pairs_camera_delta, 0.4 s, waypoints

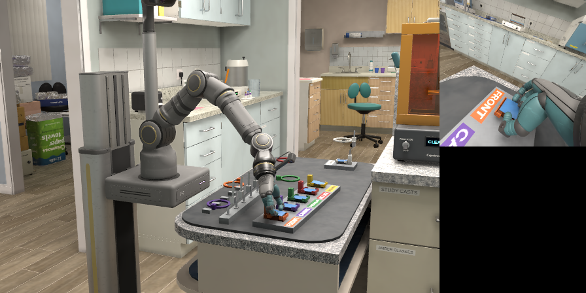R 162 185 1331, 40 91 -2, -44 17 -88, 16, tips 14 19 90, 14 58 92, 5 37 61. Base. Camera 481, -1 -98 -19

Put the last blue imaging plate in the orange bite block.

position x=+0 y=+7 z=+1 rotation rx=+0.0 ry=+0.0 rz=-0.1 grip=-3 thumb thumb_x=+0 thumb_y=+2 thumb_z=+0 index index_x=+0 index_y=-3 index_z=-1 middle middle_x=+0 middle_y=+0 middle_z=-1 | base forward=+0 left=+0 turn_left=+0.0
